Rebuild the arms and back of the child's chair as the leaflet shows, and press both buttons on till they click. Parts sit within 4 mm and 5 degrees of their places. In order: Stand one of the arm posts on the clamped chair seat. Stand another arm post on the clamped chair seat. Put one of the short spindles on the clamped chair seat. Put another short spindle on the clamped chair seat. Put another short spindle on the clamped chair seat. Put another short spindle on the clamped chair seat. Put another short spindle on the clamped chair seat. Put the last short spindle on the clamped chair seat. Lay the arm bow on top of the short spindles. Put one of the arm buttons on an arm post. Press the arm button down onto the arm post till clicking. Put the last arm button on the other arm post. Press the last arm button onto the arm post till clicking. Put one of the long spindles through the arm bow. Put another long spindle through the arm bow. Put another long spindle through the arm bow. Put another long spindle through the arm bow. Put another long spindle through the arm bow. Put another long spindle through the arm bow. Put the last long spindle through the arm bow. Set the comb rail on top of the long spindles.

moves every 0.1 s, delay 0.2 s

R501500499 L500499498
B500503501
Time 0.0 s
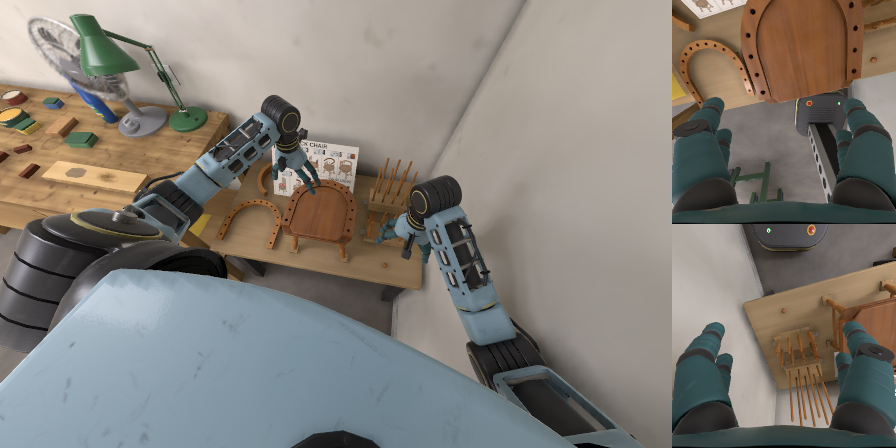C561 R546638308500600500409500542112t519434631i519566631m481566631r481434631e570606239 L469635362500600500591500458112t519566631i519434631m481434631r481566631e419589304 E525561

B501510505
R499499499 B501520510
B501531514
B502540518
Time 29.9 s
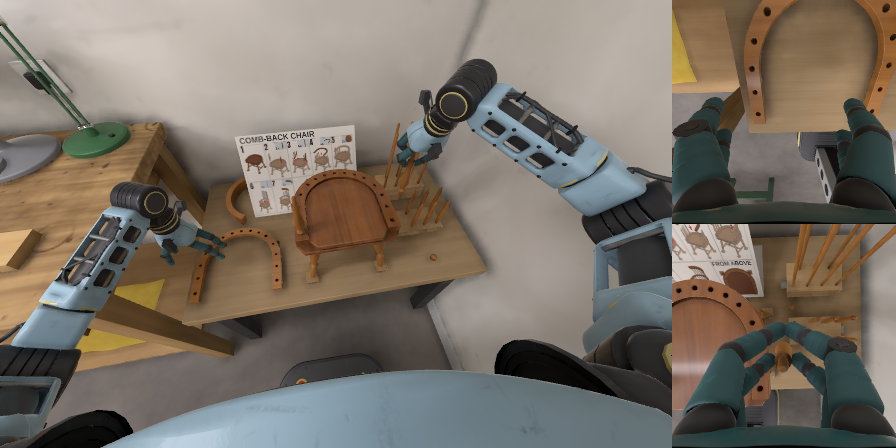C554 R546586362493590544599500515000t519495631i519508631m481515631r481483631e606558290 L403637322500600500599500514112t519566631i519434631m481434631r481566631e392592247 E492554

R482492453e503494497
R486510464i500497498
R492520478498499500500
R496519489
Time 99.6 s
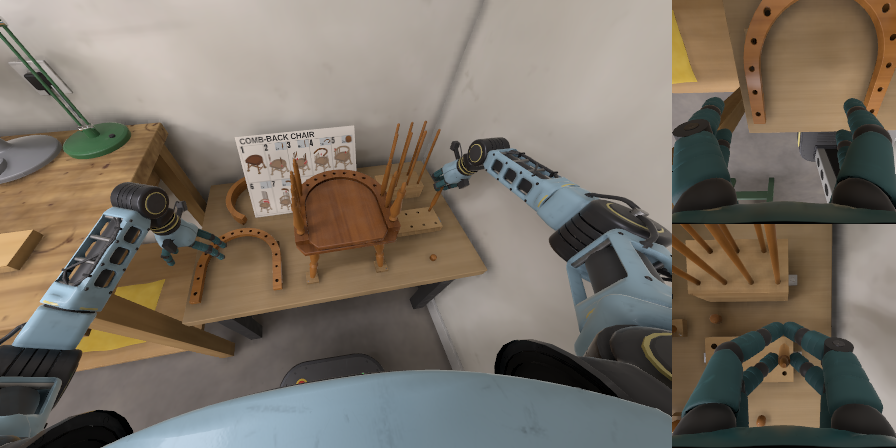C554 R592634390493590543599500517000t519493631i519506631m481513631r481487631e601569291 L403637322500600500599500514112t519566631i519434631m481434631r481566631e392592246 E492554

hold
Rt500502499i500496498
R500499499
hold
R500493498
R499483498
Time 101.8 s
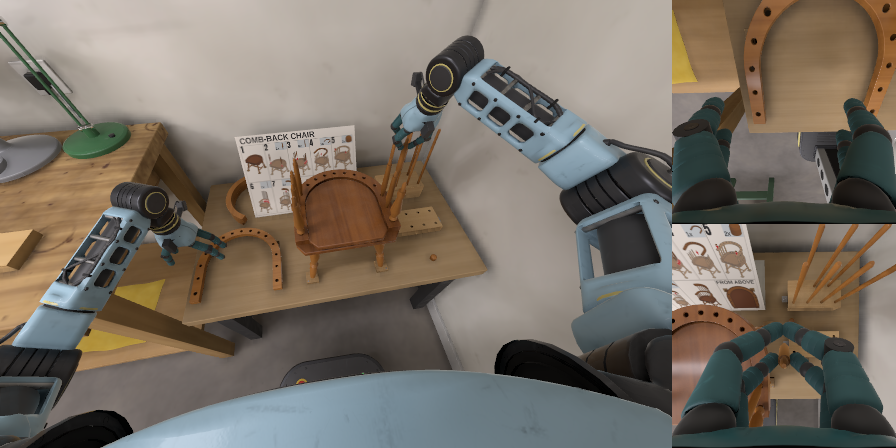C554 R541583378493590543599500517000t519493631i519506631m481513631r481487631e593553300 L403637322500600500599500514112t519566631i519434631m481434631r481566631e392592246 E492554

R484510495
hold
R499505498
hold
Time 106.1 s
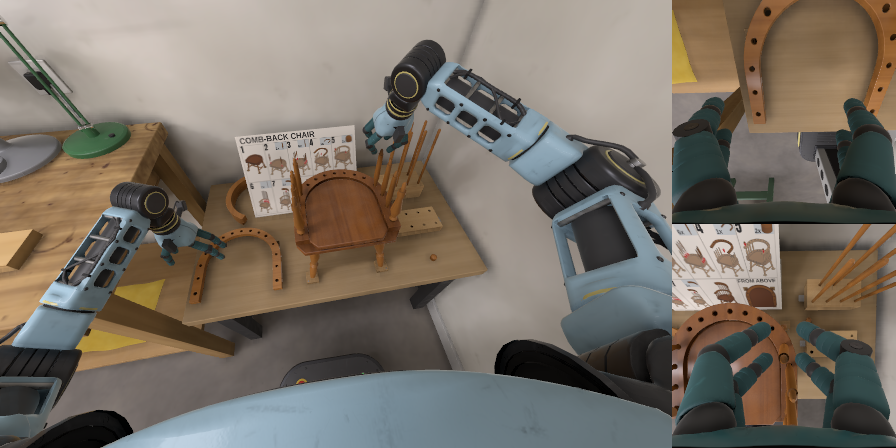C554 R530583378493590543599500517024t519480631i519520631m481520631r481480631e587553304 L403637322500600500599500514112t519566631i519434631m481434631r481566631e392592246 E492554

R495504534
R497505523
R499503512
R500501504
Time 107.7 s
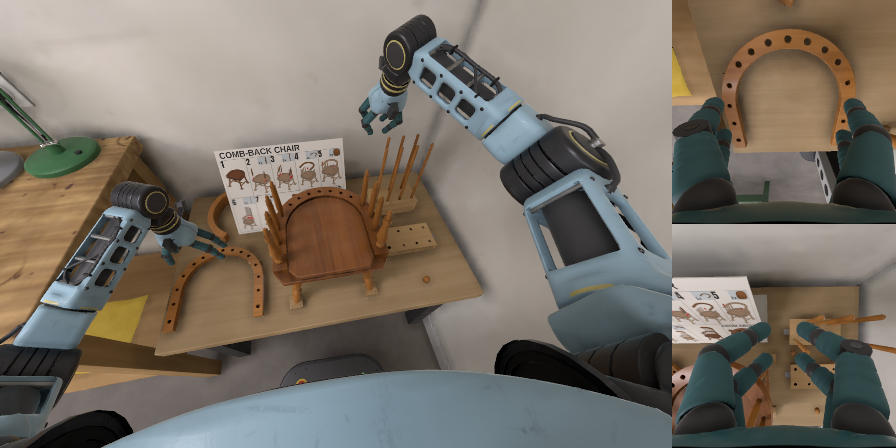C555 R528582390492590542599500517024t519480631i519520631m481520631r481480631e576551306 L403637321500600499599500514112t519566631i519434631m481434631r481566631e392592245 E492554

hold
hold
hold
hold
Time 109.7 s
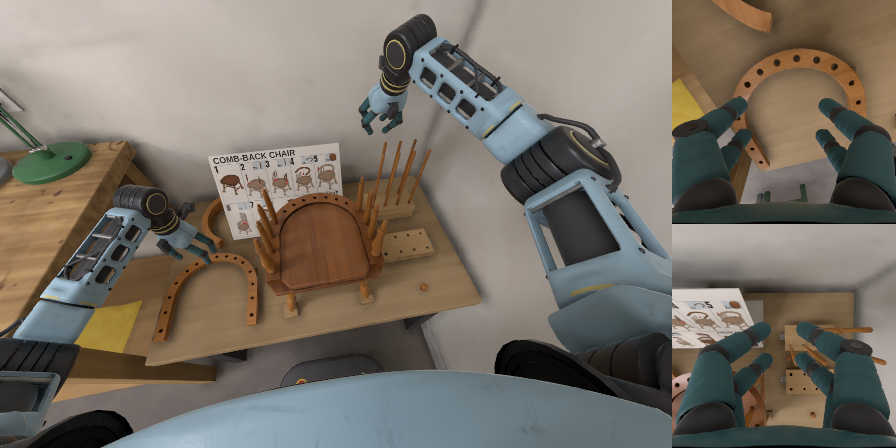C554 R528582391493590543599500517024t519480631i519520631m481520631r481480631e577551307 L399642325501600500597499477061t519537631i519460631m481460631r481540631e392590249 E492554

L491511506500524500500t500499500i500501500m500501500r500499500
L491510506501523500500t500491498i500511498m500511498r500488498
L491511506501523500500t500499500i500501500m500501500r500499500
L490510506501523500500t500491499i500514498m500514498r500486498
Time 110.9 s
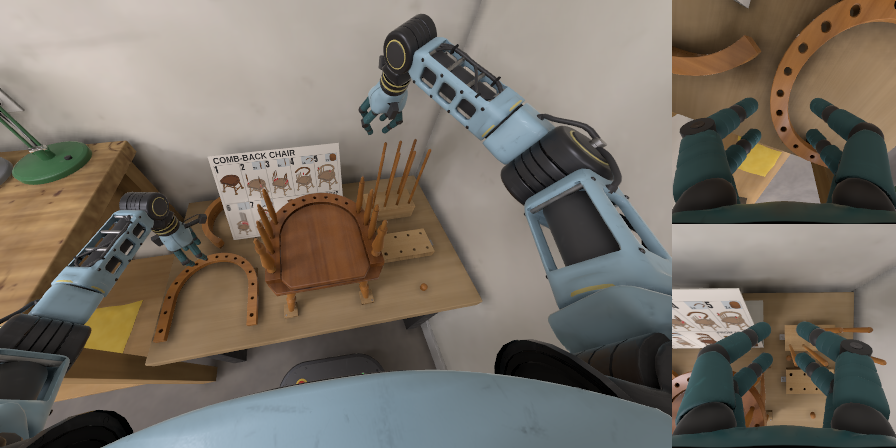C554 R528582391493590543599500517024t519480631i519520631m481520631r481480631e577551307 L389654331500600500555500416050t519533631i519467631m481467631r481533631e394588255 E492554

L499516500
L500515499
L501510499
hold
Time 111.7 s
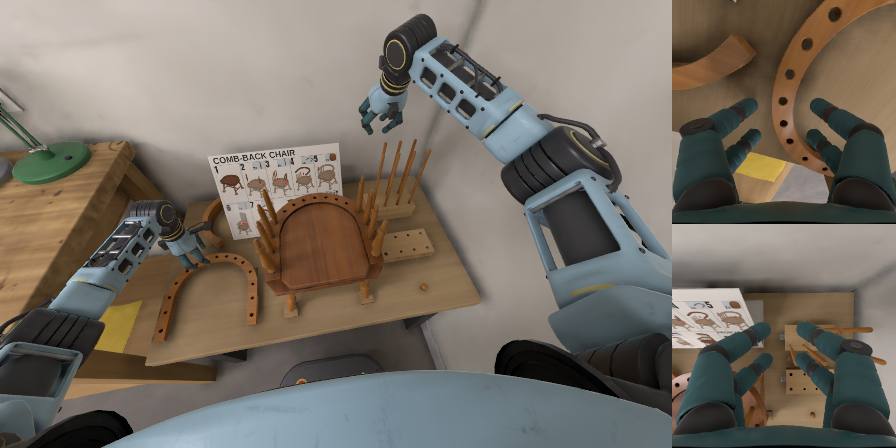C554 R528582391493590543599500517024t519480631i519520631m481520631r481480631e577551307 L389661332500600500551500414050t519533631i519467631m481467631r481533631e397589257 E492554

hold
L500505499
L500511499
L500518499501500501500
L500521499
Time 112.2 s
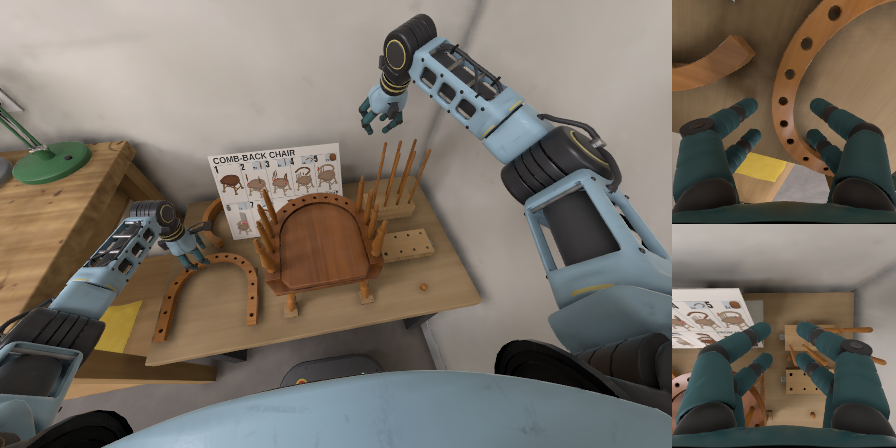C554 R528582391493590543599500517024t519480631i519520631m481520631r481480631e577551307 L389662332500600500550500414050t519533631i519467631m481467631r481533631e397589257 E492554

L501520499
L500516499
L501510499
hold
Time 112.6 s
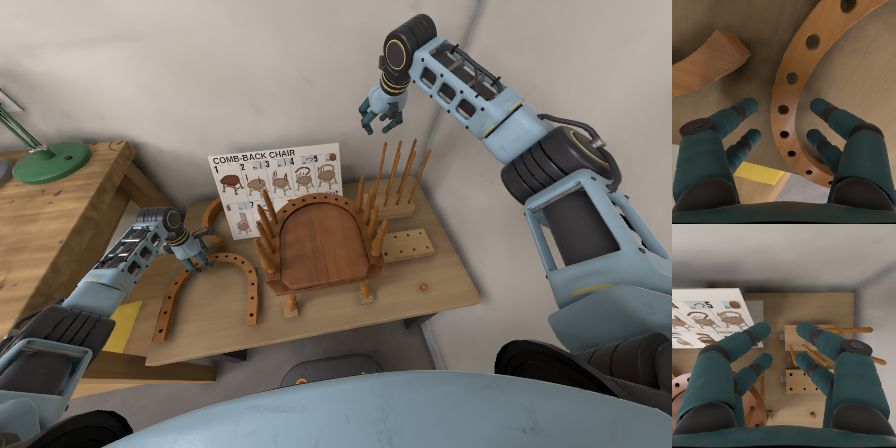C554 R528582391493590543599500517024t519480631i519520631m481520631r481480631e577551307 L389668332500600500550500414050t519533631i519467631m481467631r481533631e399591259 E492554

hold
Lt500495500i500505500m500505500r500495500
hold
Lt500495500r500495500
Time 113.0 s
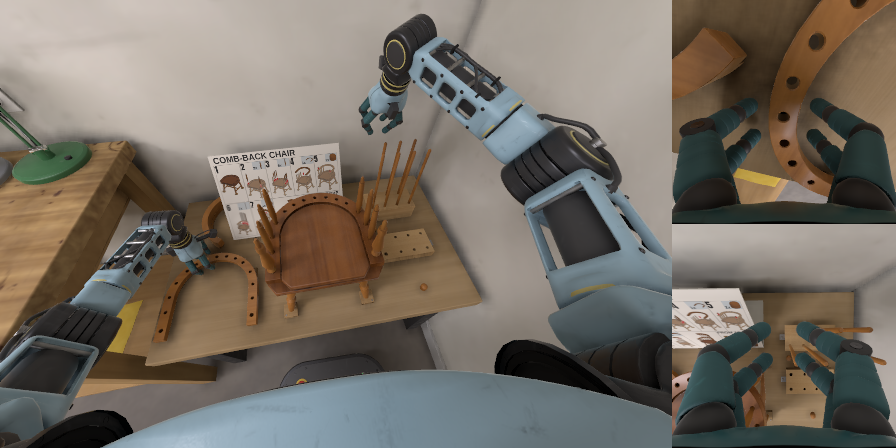C554 R528582391493590543599500517024t519480631i519520631m481520631r481480631e577551307 L389671332499600500550501414050t519533631i519467631m481467631r481533631e400592259 E492554

Lt500495500i500505500m500505500r500495500
Lt500495500i500505500m500505500r500495500
Lt500495500r500495500
Lt500495500i500505500m500505500r500495500
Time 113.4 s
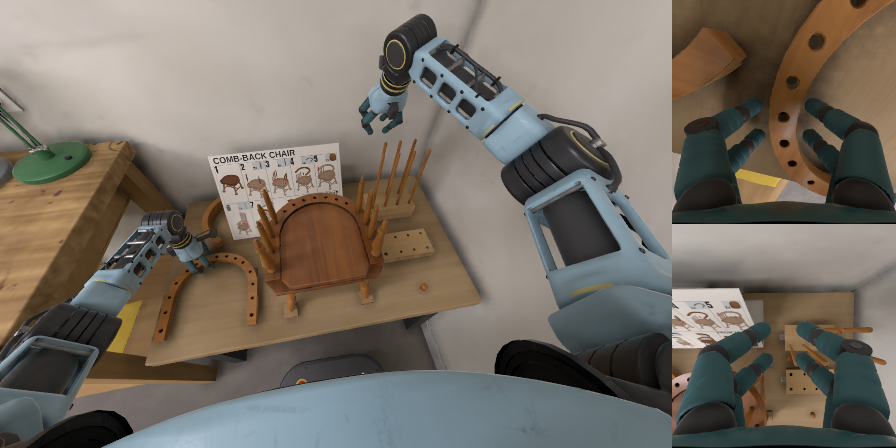C554 R528582391493590543599500517024t519480631i519520631m481520631r481480631e577551307 L389671332499600500550501414039t519527631i519472631m481472631r481528631e400592259 E492554

Lt500495500i500505500m500505500r500495500
Lt500495500r500495500
Lt500500499i500504500m500504500r500495500
Lt500501500i500499500m500499500r500495500
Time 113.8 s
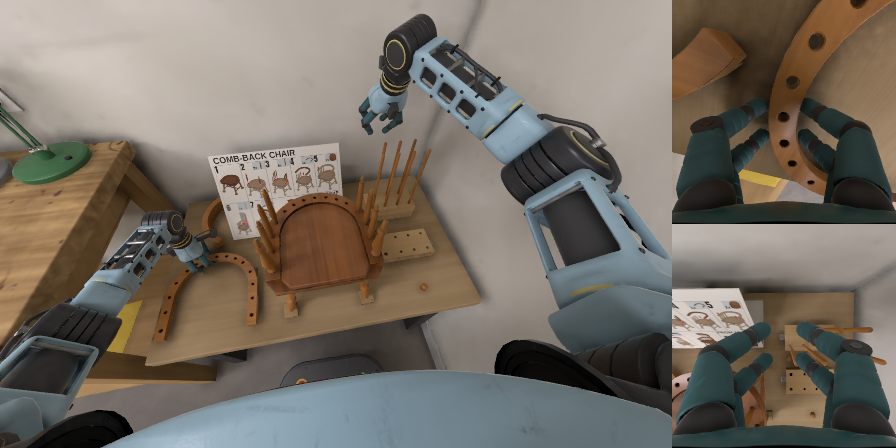C554 R528582391493590543599500517024t519480631i519520631m481520631r481480631e577551307 L389671332499600500550501414027t519521631i519478631m481478631r481522631e400592259 E492554

Lt500493498i500508498m500508498r500492498
L500499499t500482494i500523491m500523491r500477490
Lt500475489i500534483m500534483r500466481
Lt500477490
Lt500478490i500534482m500534482
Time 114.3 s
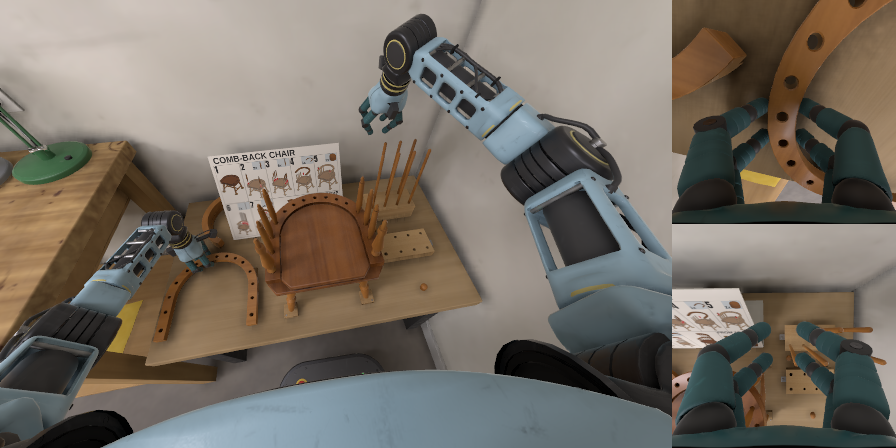C554 R528582391493590543599500517024t519480631i519520631m481520631r481480631e577551307 L389671332499600500550501414023t518518631i519480631m481479631r481518631e400592259 E492554

L501497499t500478490
L501491499t500477489i500535481m500535481r500467481
L501485499
L500479499t500476489i500536480m500536480r500466480
L501478499t500476488r500465479
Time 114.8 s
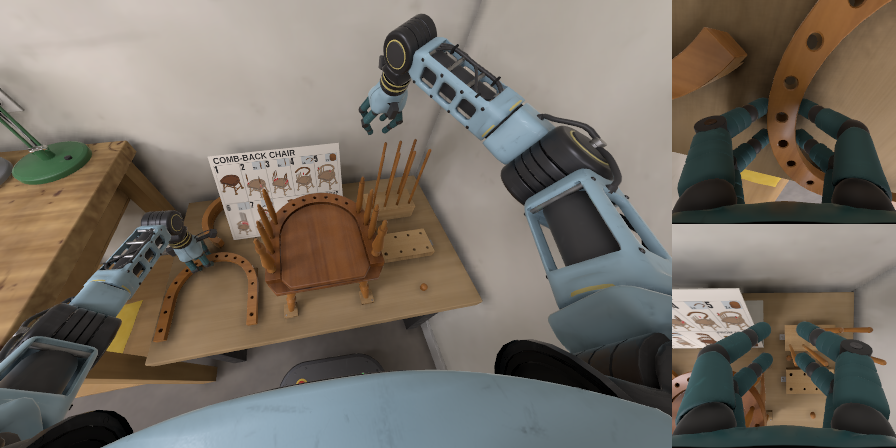C554 R528582391493590543599500517024t519480631i519520631m481520631r481480631e577551307 L389670332499600501550501414022t518518630i519480631m481480631r481518631e400591258 E492554

L501482499t500475488i500537479m500537479r500464478
hold
hold
hold
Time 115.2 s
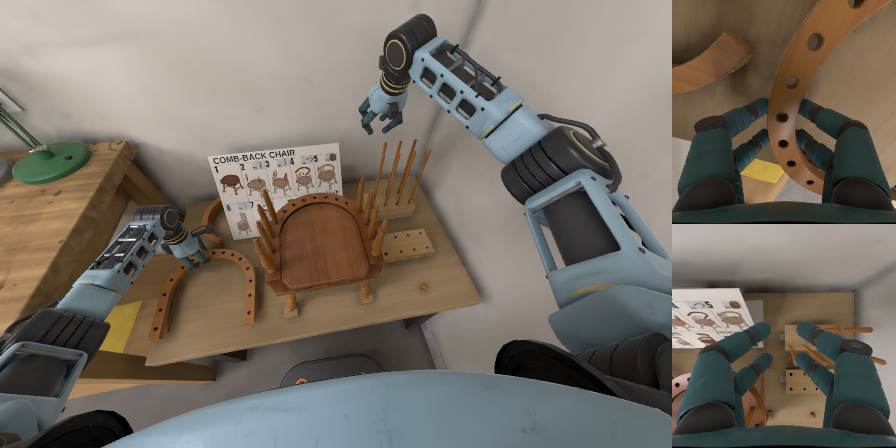C554 R528582391493590543599500517024t519480631i519520631m481520631r481480631e577551307 L389664332499600501550501414022t518518630i519480631m481480631r481518631e397590257 E492554

L500498499499500499500
hold
hold
hold
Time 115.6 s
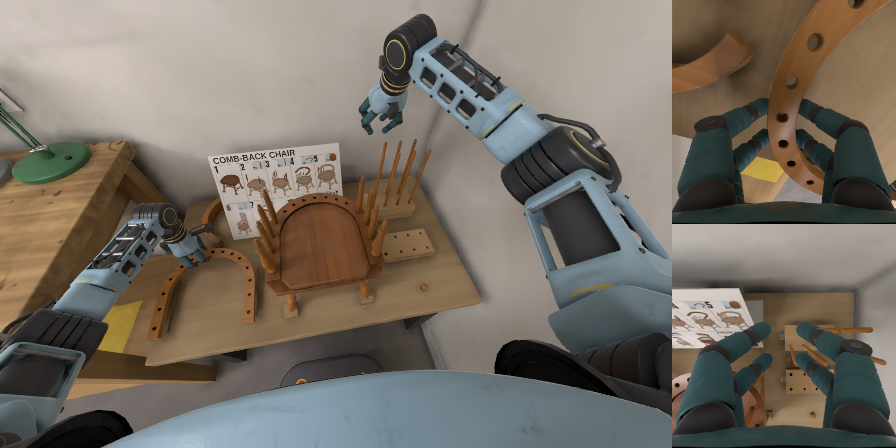C554 R528582391493590543599500517024t519480631i519520631m481520631r481480631e577551307 L389663332499600501550501414022t518518630i519480631m481480631r481518631e397590257 E492554

L501489499
L501477499
L501459499e487488495
L500445498e483484495
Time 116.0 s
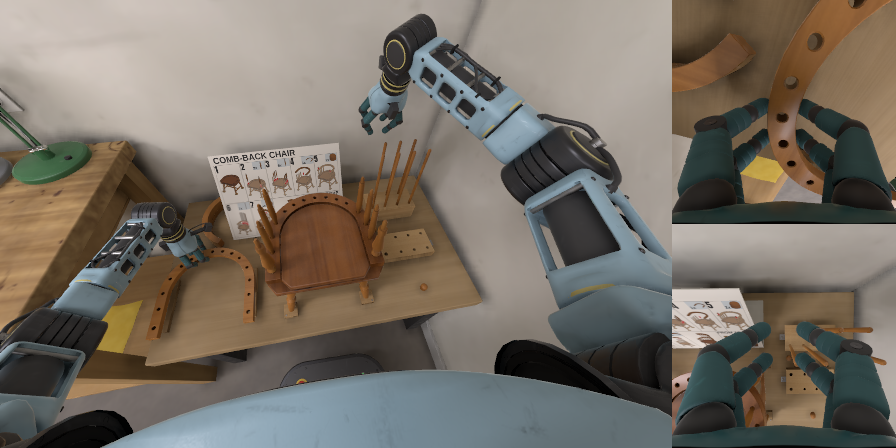C554 R528582391493590543599500517024t519480631i519520631m481520631r481480631e577551307 L389661332500600500550500414022t518518630i519480631m481480631r481518631e397590257 E492554

L501434499e483481497
L501429499e485479500
L501426499
L501426499
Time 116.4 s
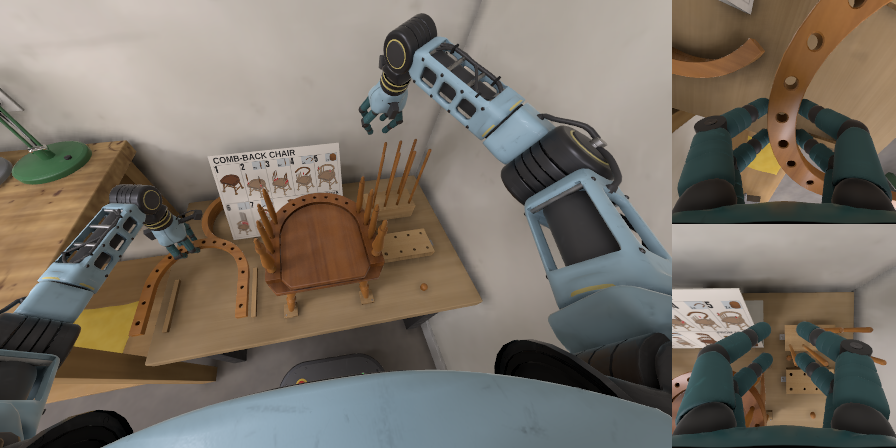C554 R528582391493590543599500517024t519480631i519520631m481520631r481480631e577551307 L389641332499600501550501414022t518518630i519480630m481480631r481518631e391584254 E492554

L501426499
L500426499
L502425499e493470513
L503425500e492462514
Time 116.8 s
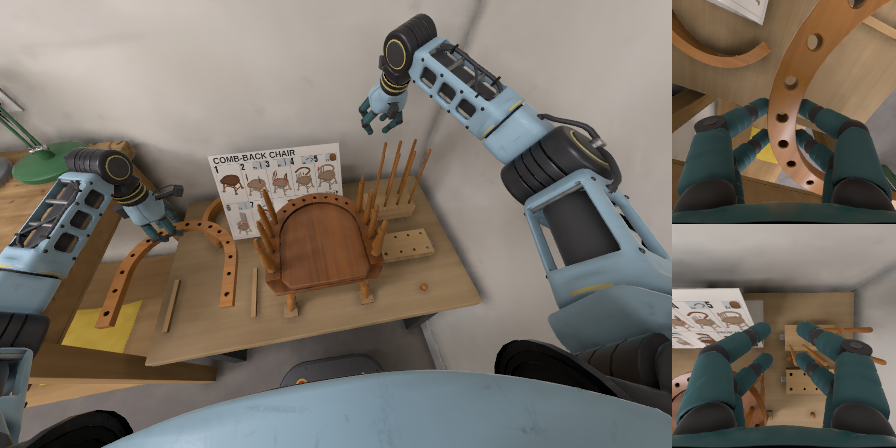C554 R528582391493590543599500517024t519480631i519520631m481520631r481480631e577551307 L389618332499600501550501414022t518518630i519480630m481480631r481518631e387577256 E492554

L508426500e492455515
L514428502e496454517
L523431505e502456520
L532435507e508458524
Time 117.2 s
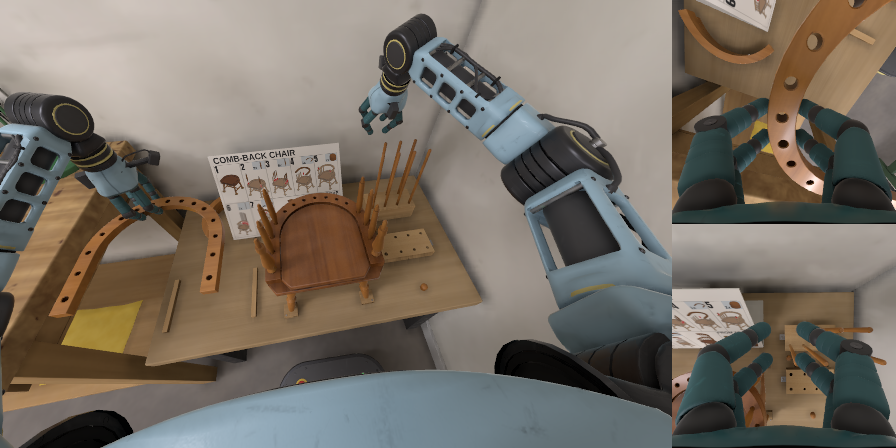C554 R528582391493590543599500517024t519480631i519520631m481520631r481480631e577551307 L391594333499600501550501414022t518518630i519480630m481480630r481518631e384564260 E492554

L543444510e513460526
L553453513499500499500e518462528
Re498499501 L560465515e522465528
L565475516e526468528
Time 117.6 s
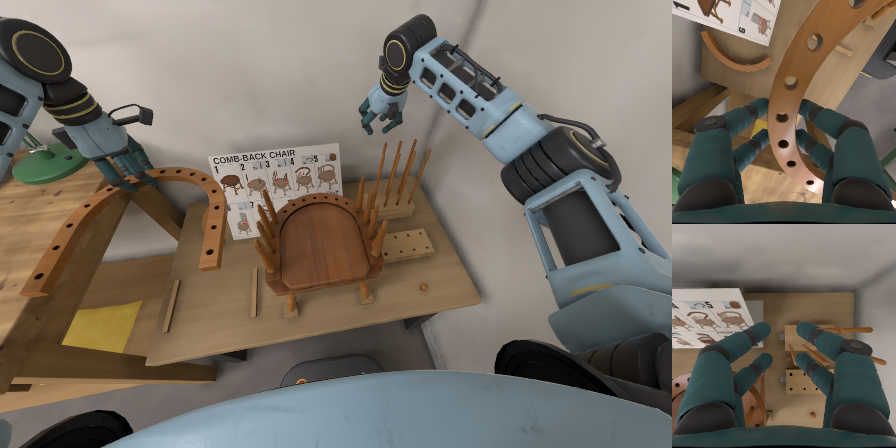C554 R528582391493590543599500517024t519480631i519520631m481520631r481480631e577551307 L403576336500600500550500414022t518518630i519480630m481480631r481518631e387552267 E492554

L568486517499500499500e529469527
L570493517e532469525
L571497518e537473526
L571500518t501475488i499537479m499537479r499465479e543483529
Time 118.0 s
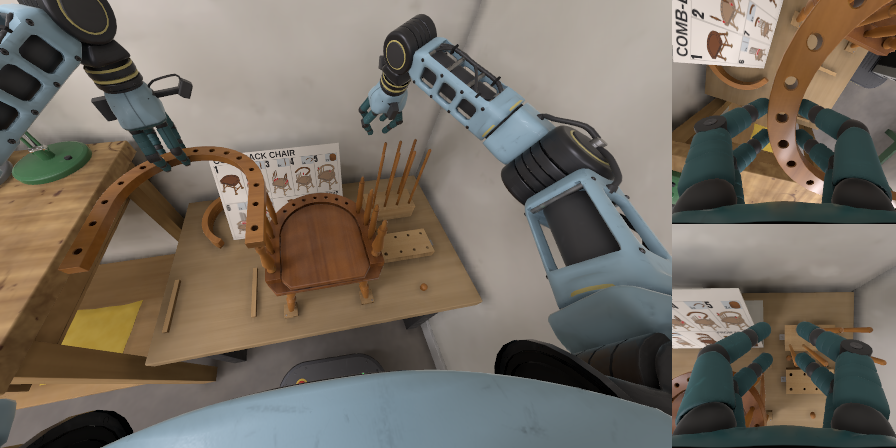C554 R528582391493590543599500517024t519480631i519520631m481520631r481480631e577551307 L422570341500600499550499414022t518518630i519480630m481480630r481518631e393543274 E492554

L570501518500499499500e547490528
L571503518
L571503518499500499500
L571504517
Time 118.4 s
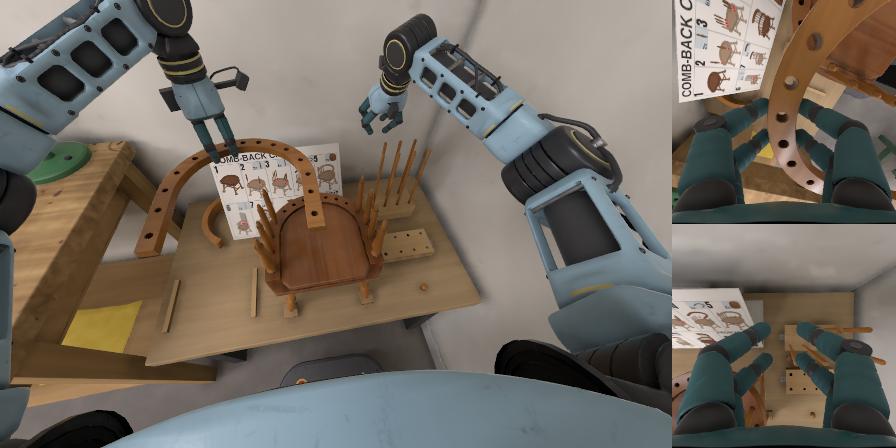C554 R528582391493590543599500517024t519480631i519520631m481520631r481480631e577551307 L447570348500600498551499414022t519518630i519480630m481480630r481518631e410536285 E492554

L566508516
L559514514
L541520509
L523522504
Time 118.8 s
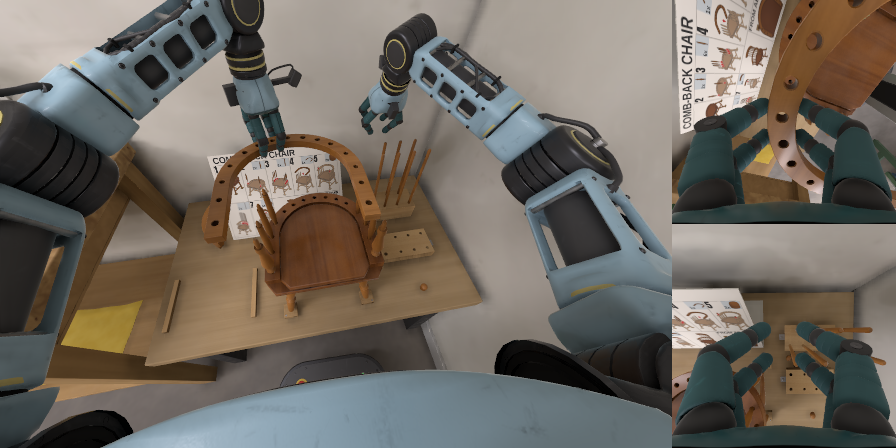C554 R528582391493590543599500517024t519480631i519520631m481520631r481480631e576551307 L469572354500600497551498414022t519518630i519480630m481480630r481518631e430535291 E492554

L509518501
hold
hold
hold
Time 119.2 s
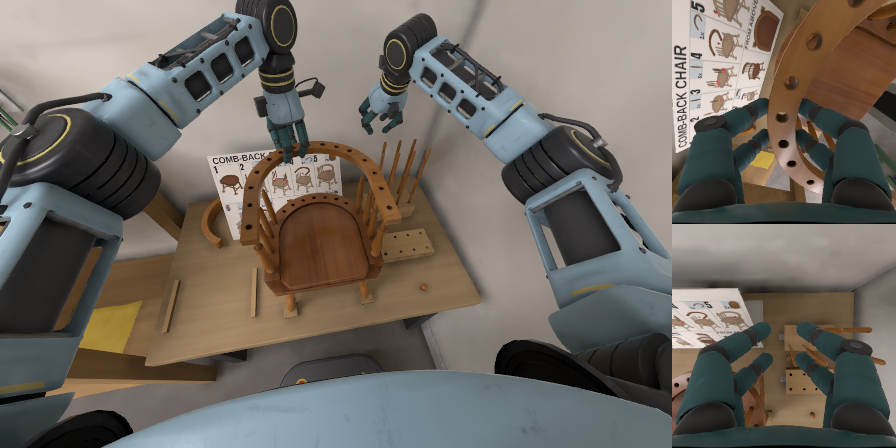C554 R528582391493590543599500517024t519480631i519520631m481520631r481480631e577551307 L475578355500600498551498414022t519518630i519480630m481480630r481518631e435538292 E492554

L499499498500500499500
hold
hold
hold
hold
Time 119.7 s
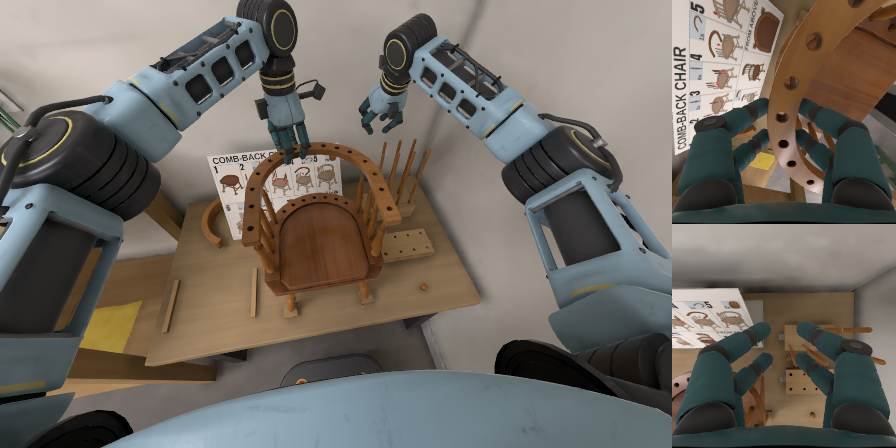C554 R528582391493590543599500517024t519480631i519520631m481520631r481480631e576551307 L475579356500600498551498414022t519518630i519480630m481480630r481518631e434538292 E492554

L500499497
L499499496
hold
hold
L499499497
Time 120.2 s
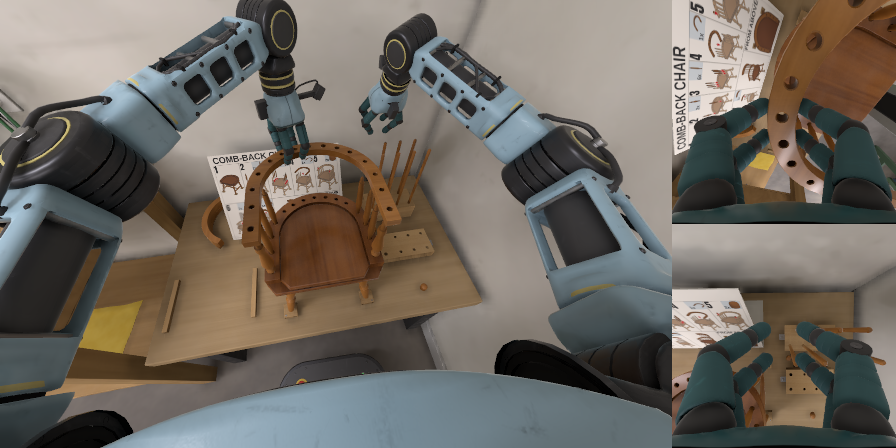C554 R528582391493590543599500517024t519480631i519520631m481520631r481480631e577551307 L475579355500600498551498414022t519518630i519480630m481480630r481518631e434538292 E492554

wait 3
L499500498
L499502498
L499504499
L499506499
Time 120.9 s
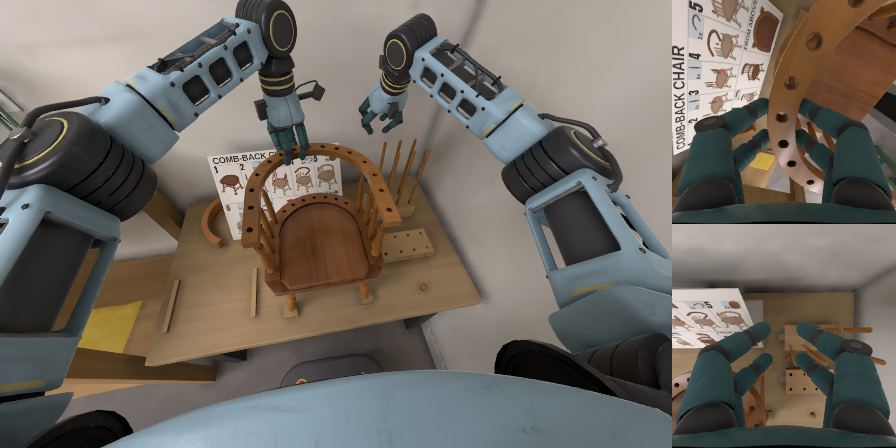C554 R528582391493590543599500517024t519480631i519520631m481520631r481480631e577551307 L475579355500600498551498414022t519518630i519480630m481480630r481518631e433539292 E492554

L499506499
L499506498
L498506498
L498507498
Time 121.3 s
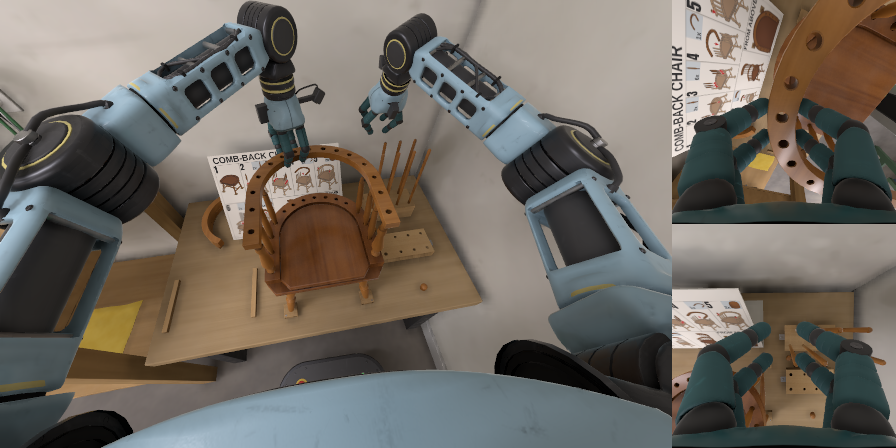C554 R528582391493590543599500517024t519480631i519520631m481520631r481480631e577551307 L475581355500600498551498414022t519518630i519480630m481480630r481518631e433540292 E492554

L499507498e501500500
L499507499
L500506499
L499506498
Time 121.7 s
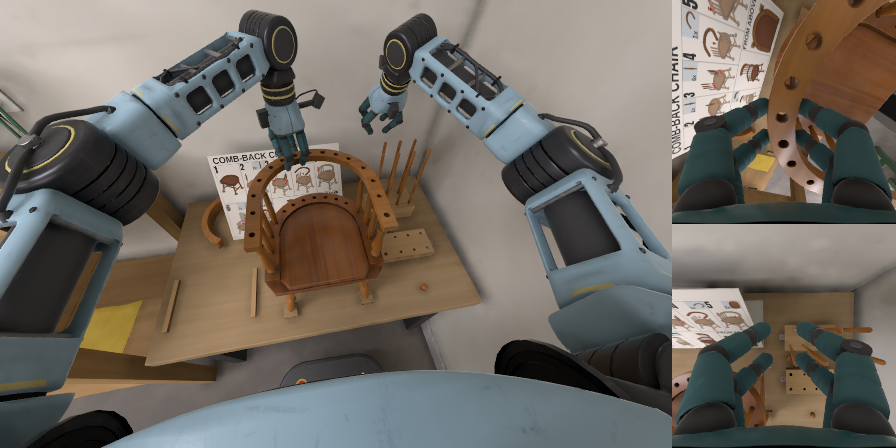C554 R528582391493590543599500517024t519480631i519520631m481520631r481480631e577551307 L474583355500600498551498414022t519518630i519480630m481480630r481518631e432540292 E492554

L499506498
L499507498
L500507498
L500507498
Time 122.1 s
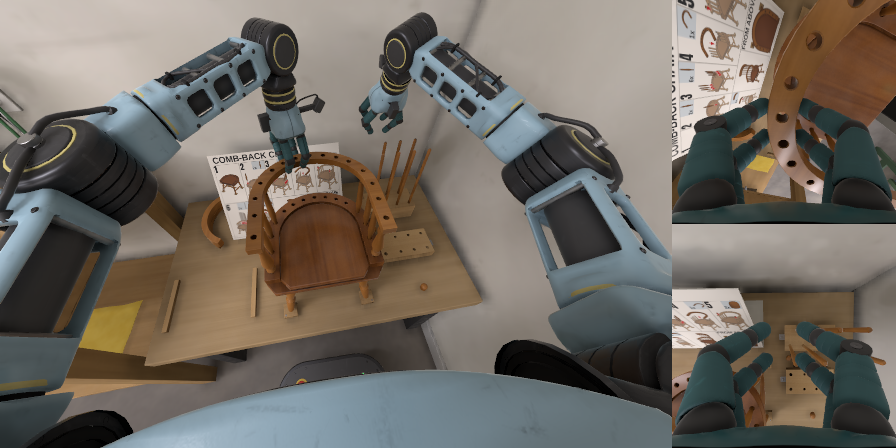C554 R528581391493590543599500517024t519480631i519520631m481520631r481480631e576551307 L474586355500600498551498414022t519518630i519480630m481480630r481518631e432541292 E492554

L500506498
L499506498
hold
hold
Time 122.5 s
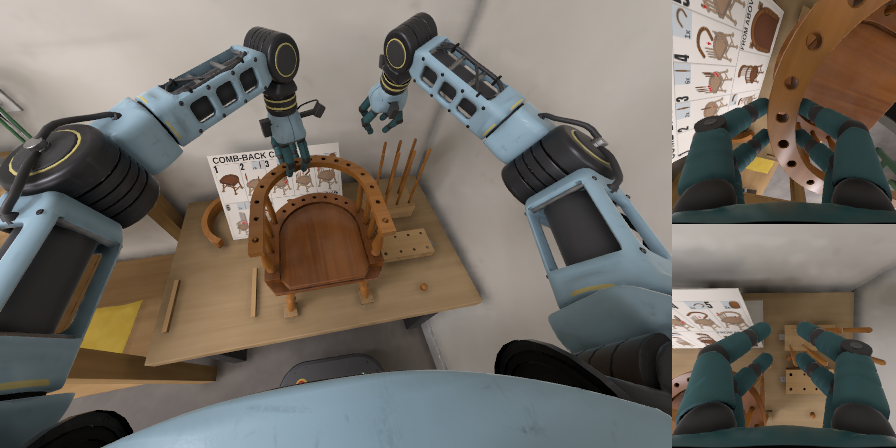C554 R528581391493590543599500517024t519480631i519520631m481520631r481480631e576551307 L474588355500600498551498414022t519518630i519480630m481480630r481518631e432542292 E492554

hold
hold
R500488498 Lt500481492i499530486m499529486r499472487
R500478498 Lt500493498i500511497m500511497r500490497
R499471498 Lt500501500i500499500m500499500r500501500
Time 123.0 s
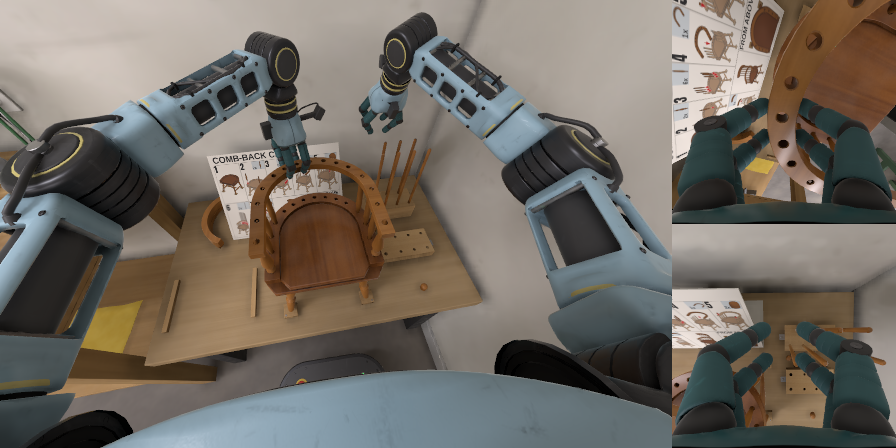C554 R528581391493590543599500517024t519480631i519520631m481520631r481480631e576550307 L474589355500600498551498414022t519518630i519480630m481480630r481518631e431543292 E492554

R499472498 L499497498t500503500i500497500m500497500r500503500
R499480499 L499489498t500504500i500495500m500495500r500504500
L499478498t500509500i500491500m500491500r500510499
R500495499 L494463495502500498500i500493500m500493500r500508499
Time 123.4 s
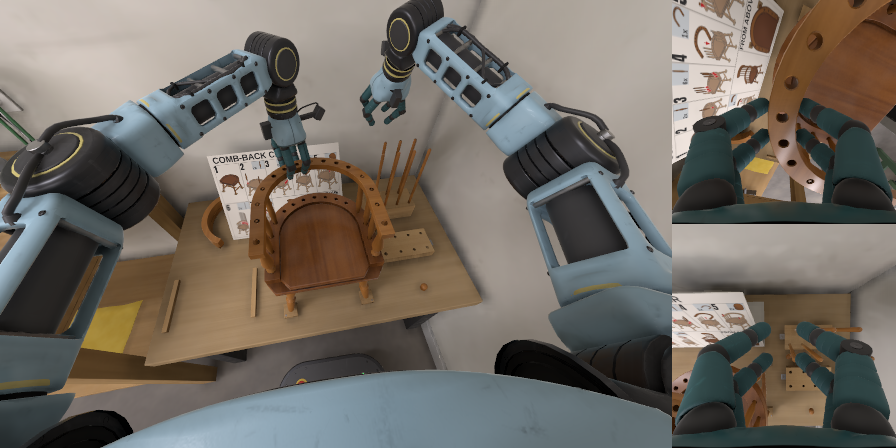C554 R528573390492590543599500517024t519480631i519520631m481520631r481480631e575547308 L474589355501600498551498414028t518521631i519477631m481477631r481521631e432542293 E492554

L488451491504500494500t500505500i500496500m500496500r500506500
L476447485507500489500r500502500
L465447479510501484500
L457450475511501481500e429496472
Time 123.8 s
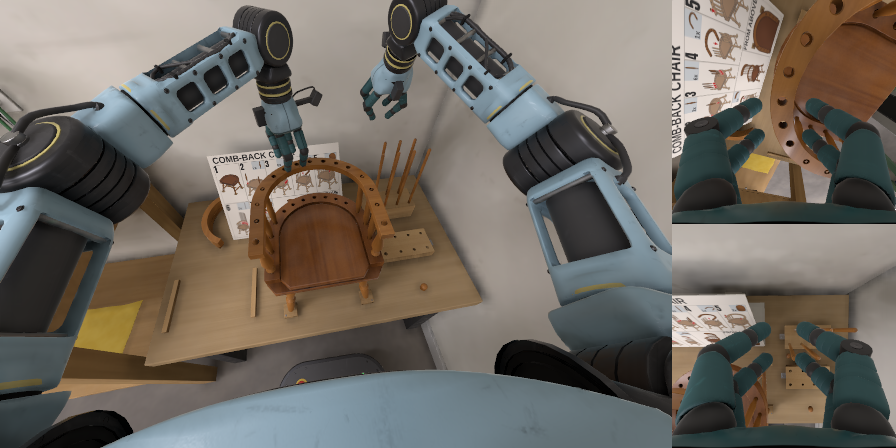C554 R528571391492590543599500517024t519480631i519520631m481520631r481480631e574546308 L472577354504600501551498414042t518529631i519471631m481471631r481529631e425537291 E492554

L455451473512501480500
L456453473512501480500
L460457474511501481500
L467465479509501484500
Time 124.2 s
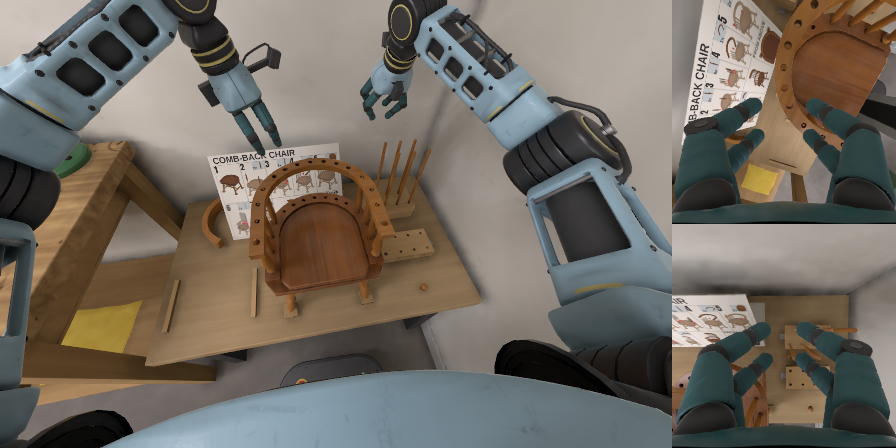C554 R528572391493590543599500517024t519480631i519520631m481520631r481480631e575546308 L460561347524596514550500413042t518529631i519471631m481471631r481529631e402537280 E492554

L476474484506500488500
L485485491503500493500
R501500499 L494492495
hold
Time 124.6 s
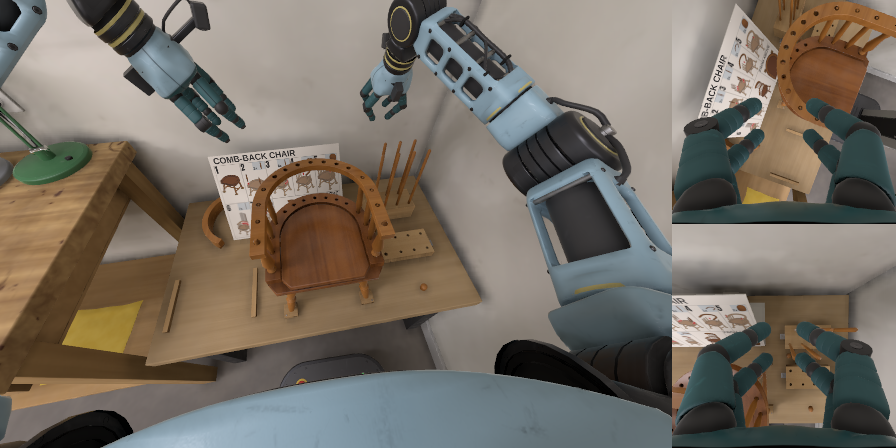C554 R528572391493590543599500517024t519480631i519520631m481520631r481480631e575547308 L450550341540589523549501413042t518529631i519471631m481471631r481529631e392539272 E492554

hold
hold
hold
hold
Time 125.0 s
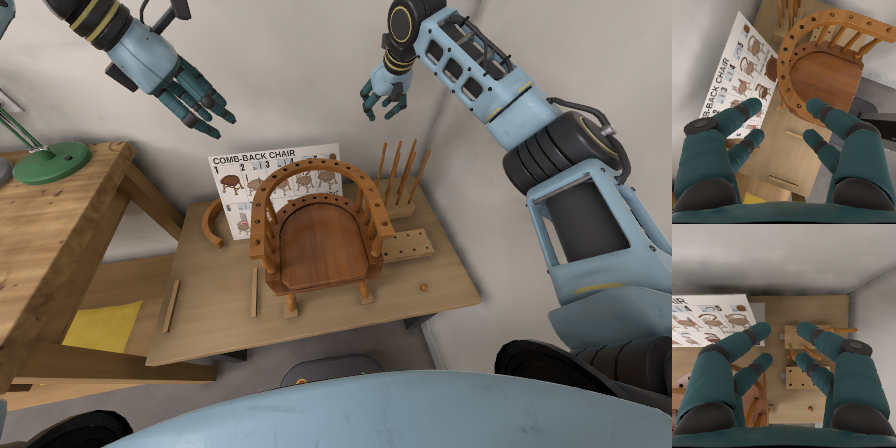C554 R528572391493590543599500517024t519480631i519520631m481520631r481480631e575547308 L449549340542588523549500413042t518529631i519471631m481471631r481529631e391539271 E492554

L500500499
L501500500
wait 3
B499501500
B495508498
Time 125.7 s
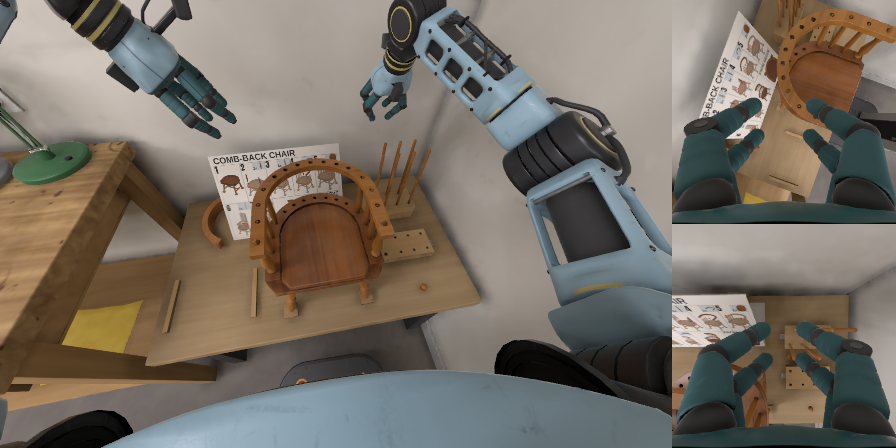C554 R528572391493590543599500517024t519480631i519520631m481520631r481480631e575547308 L449549341542588523549500413042t518529631i519471631m481471631r481529631e391539272 E492554

R500499498 B486520495
B477532491
B471540489
B470542489
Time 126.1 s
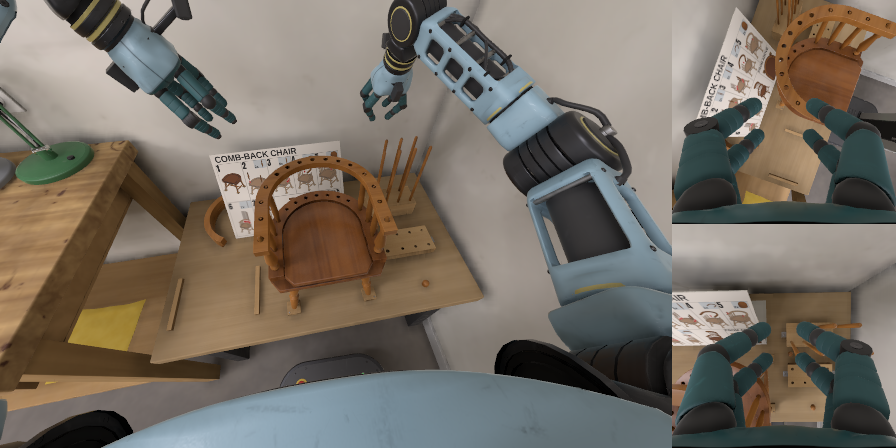C555 R528573390492590542599501517024t519480631i519520631m481520631r481480631e574546306 L449549340541588523549500413042t518529631i519471631m481471631r481529631e390539270 E492554

B473538490
B480529492
B489515496
hold
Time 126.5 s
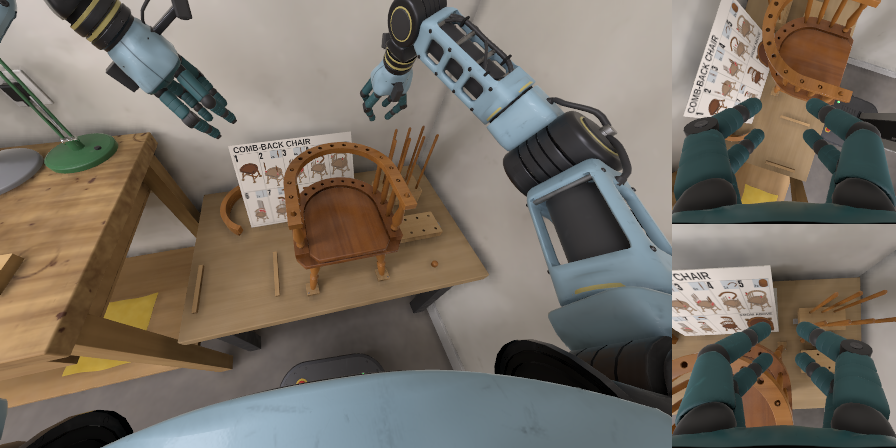C554 R529571391493590543599500517024t519480631i519520631m481520631r481480631e576547309 L449549341542587524549500413042t518529631i519471631m481471631r481529631e393540273 E492554

hold
hold
hold
hold
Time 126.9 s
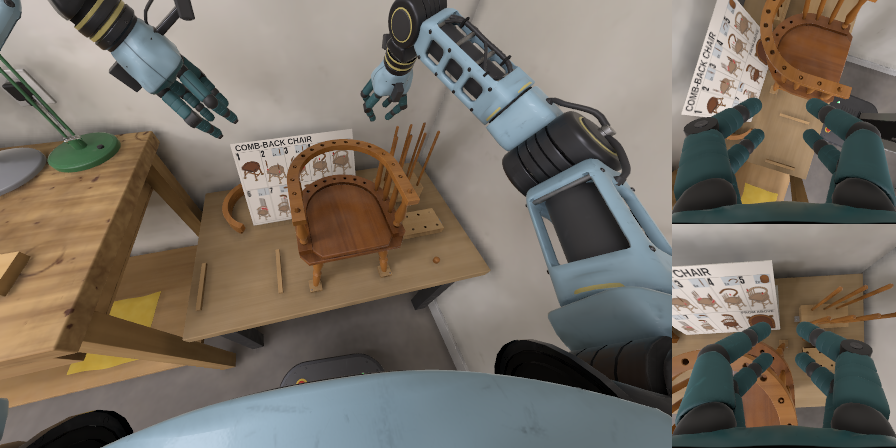C554 R528573391492590542599500517024t519480631i519520631m481520631r481480631e574547307 L449549341542588523549500413042t518529631i519471631m481471631r481529631e391539271 E492554

hold
hold
hold
hold
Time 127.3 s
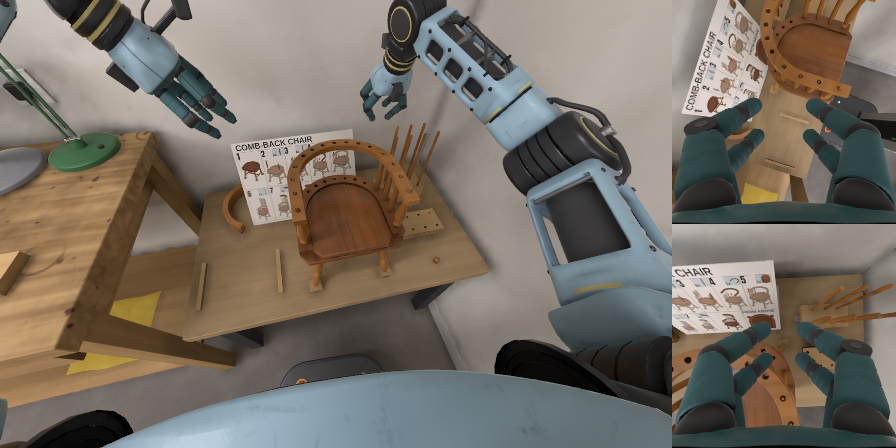C554 R528572391493590543599500517024t519480631i519520631m481520631r481480631e575547308 L449549341542588523549500413042t518529631i519471631m481471631r481529631e392539272 E492554

hold
R509506495500498500500t500498500i500502500m500502500r500498500
R520514492500496500500t500494500i500506500m500506500r500494500
R533524488500494500500
